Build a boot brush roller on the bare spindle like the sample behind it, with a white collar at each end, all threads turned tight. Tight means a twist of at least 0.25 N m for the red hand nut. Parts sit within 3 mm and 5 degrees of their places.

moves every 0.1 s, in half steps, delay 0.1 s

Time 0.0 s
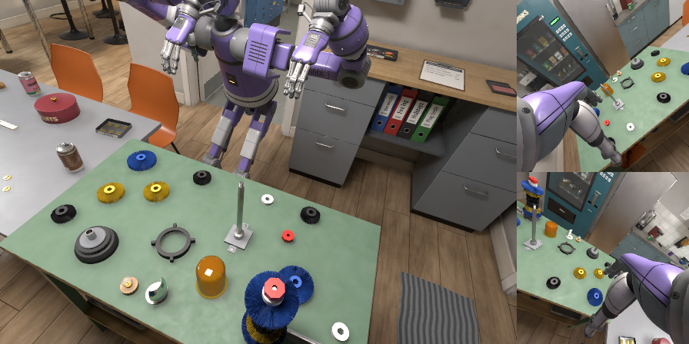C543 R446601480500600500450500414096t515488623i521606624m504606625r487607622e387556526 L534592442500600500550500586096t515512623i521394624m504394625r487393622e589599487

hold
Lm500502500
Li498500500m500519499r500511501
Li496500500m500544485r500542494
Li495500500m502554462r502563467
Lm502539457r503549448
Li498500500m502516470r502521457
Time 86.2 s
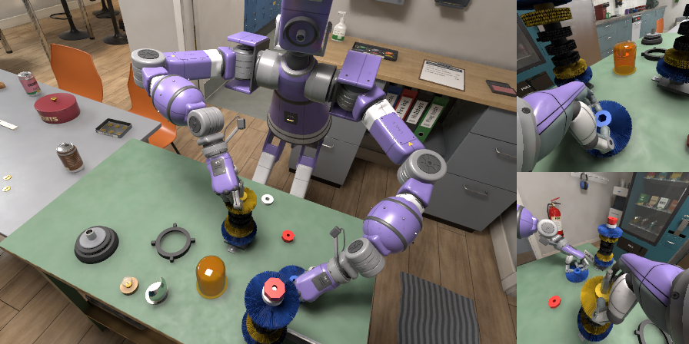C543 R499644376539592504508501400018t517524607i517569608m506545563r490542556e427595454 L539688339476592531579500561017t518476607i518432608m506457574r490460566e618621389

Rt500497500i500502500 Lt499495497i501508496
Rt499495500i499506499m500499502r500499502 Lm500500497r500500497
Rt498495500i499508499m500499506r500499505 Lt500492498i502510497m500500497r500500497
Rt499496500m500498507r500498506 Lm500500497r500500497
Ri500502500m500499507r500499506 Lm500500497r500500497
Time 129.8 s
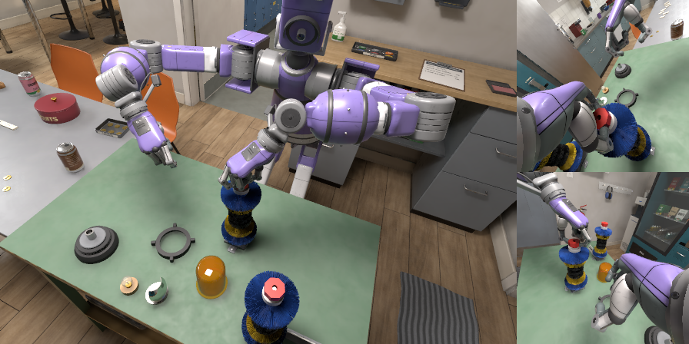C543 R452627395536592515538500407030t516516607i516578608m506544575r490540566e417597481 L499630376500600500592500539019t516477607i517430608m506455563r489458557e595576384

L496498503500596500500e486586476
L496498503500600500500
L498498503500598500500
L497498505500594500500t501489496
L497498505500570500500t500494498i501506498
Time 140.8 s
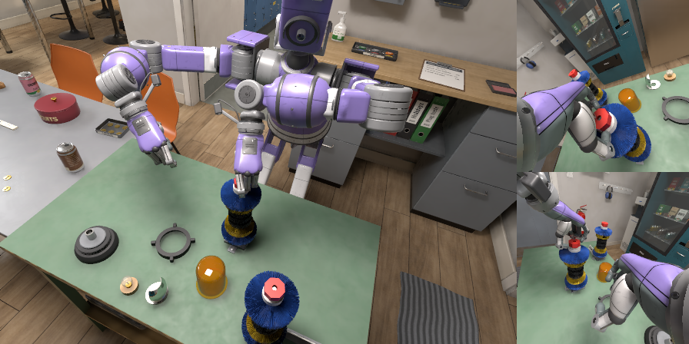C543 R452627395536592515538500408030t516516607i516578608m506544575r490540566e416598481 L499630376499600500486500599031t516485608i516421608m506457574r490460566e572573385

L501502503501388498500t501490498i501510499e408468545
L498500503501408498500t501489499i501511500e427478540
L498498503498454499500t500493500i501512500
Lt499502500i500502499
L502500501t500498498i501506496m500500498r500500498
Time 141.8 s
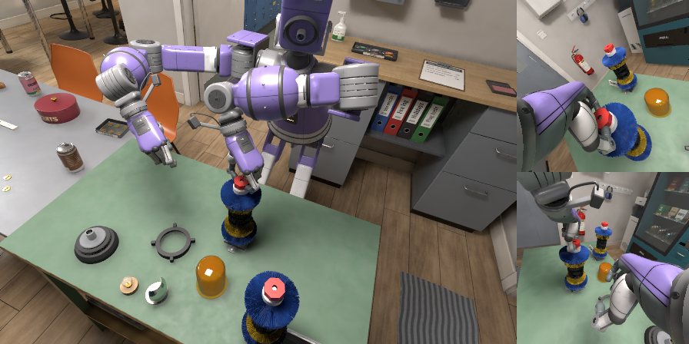C543 R452627395536592515538500408030t516516607i516578608m506544575r490540566e417597481 L499630376499600500441499581020t520478607i517430608m506456570r490460562e556567392

L498500499498598499500m500500497r500499497
L498500499498572499500
L498500499500486500500t494487496i503515494m500500497r500499497e489500503
hold
hold
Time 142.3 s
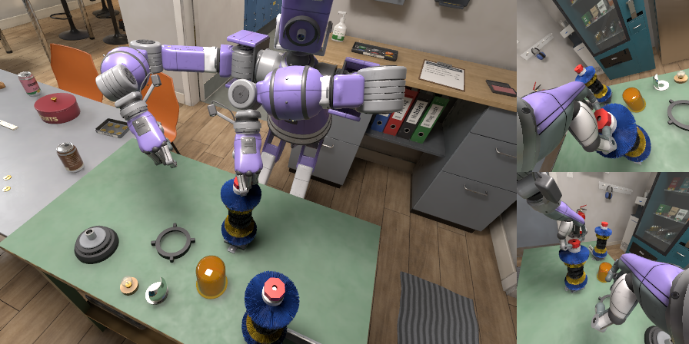C543 R452627395536592515538500407030t516516607i516578608m506544575r490540566e416598481 L498630376499600500478500598021t519478607i517429609m506456565r490458557e568565389

Li502515493m500499498r500499499
hold
L506502501501500498500t498484494i502517492r500499499
L506502501501510498500t499481493i504520490
L506502501500520500500t499480492
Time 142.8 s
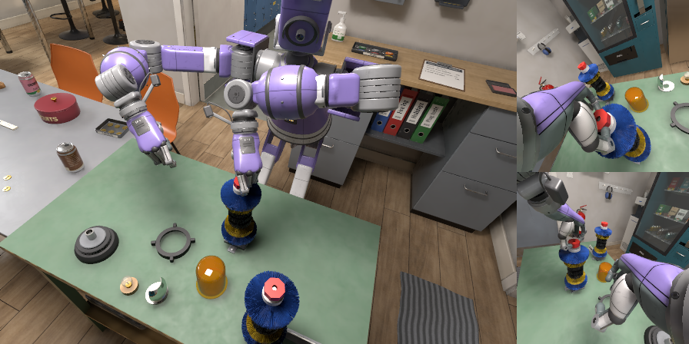C543 R452627395536592515538500407030t516516607i516578608m506544575r490540566e416598481 L498630376500600500479500598021t518478607i517429609m506455563r490457556e566565390

L506502501500524500500i504520489
L503502499500526500500
L502502501500524500500
L504502500500522500500
hold
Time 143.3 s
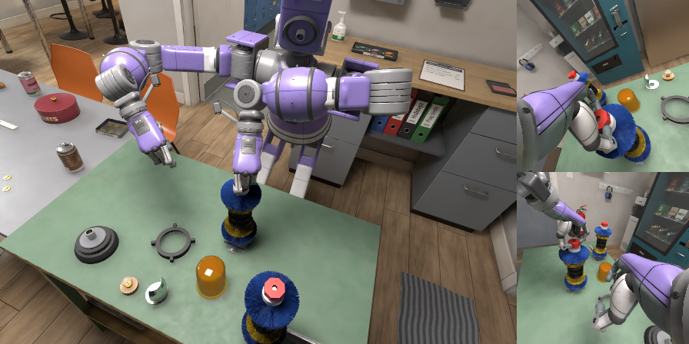C543 R452627395536592515538500407030t516516607i516578608m506544575r490540566e416598481 L498630376499600500501500600020t521478607i518430608m506455563r490457556e571566388

hold
hold
L507502499501510498500t494482492
L507502499501518498500e522496498
L507502499500520500500
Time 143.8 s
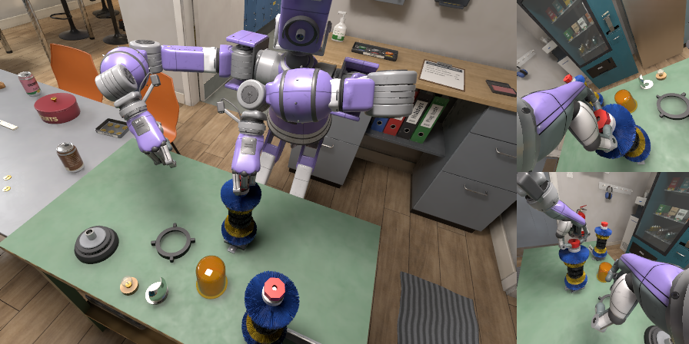C543 R452627395536592515538500408030t516516607i516578608m506544575r490540566e416598481 L498630376500600500509500600019t522477607i518430608m506455563r490457556e573566387

L508502498500520500500
hold
L510502499500504500500
Lt491482492
hold
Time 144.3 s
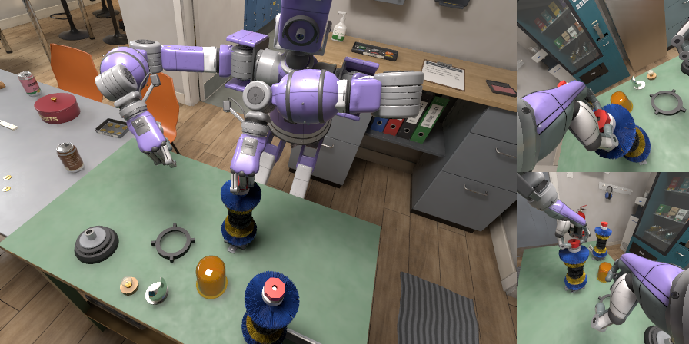C543 R452627395536592515538500407030t516516607i516578608m506544575r490540566e416597481 L498630376499600500520500598019t524476607i518430608m506455563r490457556e577566387

Lt496487496i502515493
L508500498t497495498i501506498
L508498498t500501500i500499500
L507488499t499502500
L507474499t499502500i500498500
L507458499502502501500t499502500i500498500
L511452501502506501500t497505500i499494500m500500502r500501502
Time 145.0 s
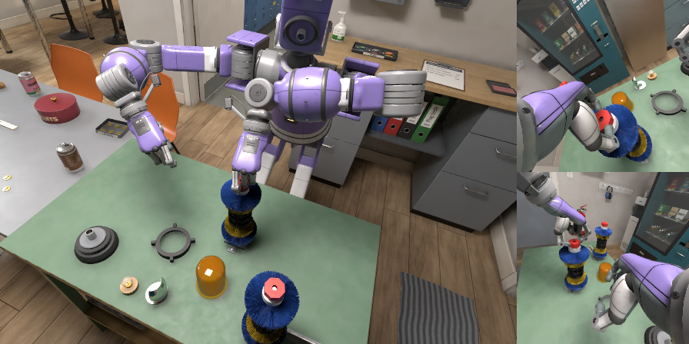C543 R452627395536592515538500408030t516516607i516578608m506544575r490540566e417597481 L499627376500600500520500598022t524478607i518429608m506455563r490457556e578565387

L524464502500514500500t495506501i498493500m500501506r500501505
L537478503500522500500t494505501m500500506r500501505
L549486502500528500500t495502500m500500506r500501506e574504503
L555492503500532500500m500500505r500501505e584510506
L559494505501536498500t498500500m500501504r500501504e588528503
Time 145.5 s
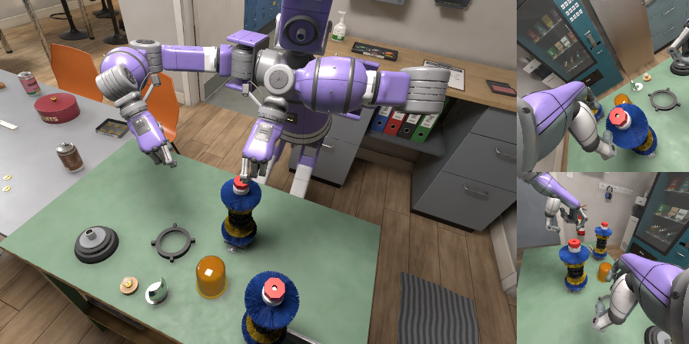C543 R452627395536592515538500408030t516516607i516578608m506544575r490540566e417597481 L507619376499600500536500593032t518485608i516421608m506456570r490459562e591564388

L560496504501536498500t499500500e587546500
L558494503500534500500m500500501e586546507
L557496504502534501500e580538517
L557494504503534499500
L553494504501532498500
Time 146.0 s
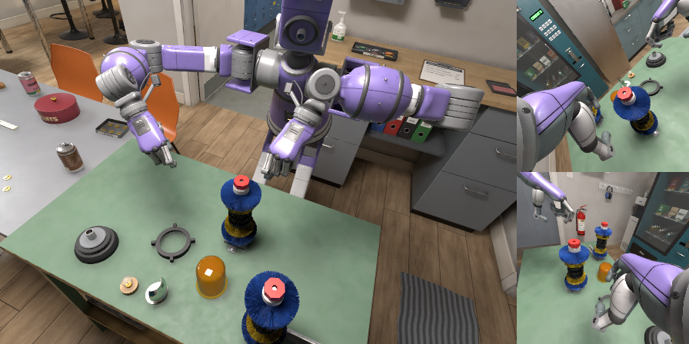C543 R452627395536592515538500408030t516516607i516578608m506544575r490540566e416598481 L522617378500600500564500577031t516485608i516421608m506457574r490460566e614574391

L542496503500526500500
L530498503500518500500
L515498502501510498500
hold
hold
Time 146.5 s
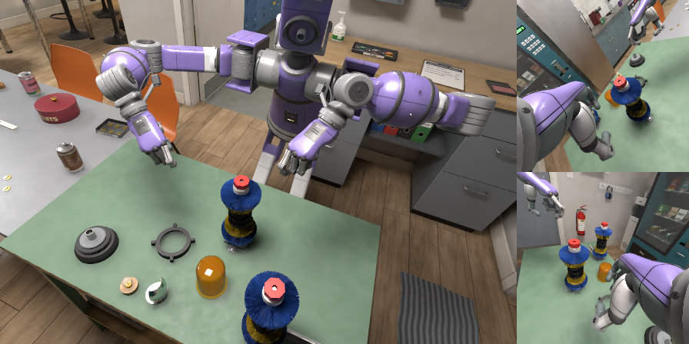C543 R452627395536592515538500408030t516516607i516578608m506544575r490540566e416598481 L532616378500600500578500562031t516485608i516421608m506456574r490460566e626580396

L500500500500500500500
hold
hold
hold
hold
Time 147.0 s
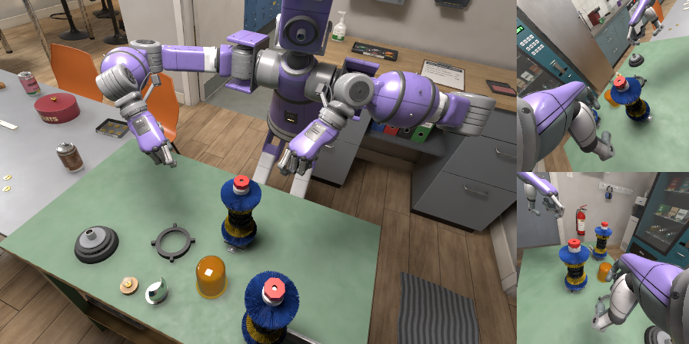C543 R452627395536592515538500408030t516516607i516578608m506544575r490540566e417598481 L532616378500600500578500562031t516485608i516421608m506456574r490460566e626580396

hold
hold
hold
hold
hold
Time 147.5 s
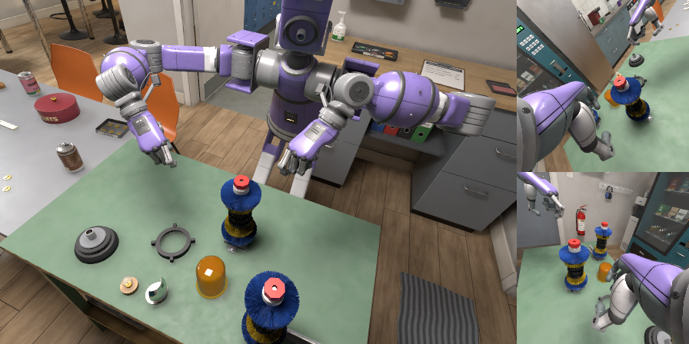C543 R452627395536592515538500408030t516516607i516578608m506544575r490540566e417598481 L532616378500600500578500562031t516485608i516421608m506456574r490460566e626580396

done
